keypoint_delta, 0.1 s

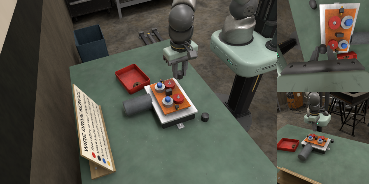R 95 527 595, 0 100 0, -94 0 -35, 26. Camera 648, -8 71 70, 99 12 0

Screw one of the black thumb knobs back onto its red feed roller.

R486494496470500498529500501
